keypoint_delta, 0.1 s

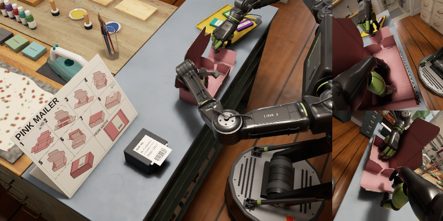R 241 1041 1142, -8 99 -8, -74 -11 -66, 23, tips 17 22 104, 16 77 107, 6 43 74, -10 41 66, -22 39 60. L 146 1074 935, 17 98 -12, -30 -7 -95, 45, tips 15 -17 125, 21 -77 126, 4 -76 125, -13 -78 121, -28 -80 109. Base. Camera 1955, -1 79 61, 100 1 0

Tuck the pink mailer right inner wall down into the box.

R492497489496499495502500501t499500499i500499500m500500499r500500500l501500500 L501516501502495484507501497t500500499i500500500m499486504r500496501l500500500 B500500500
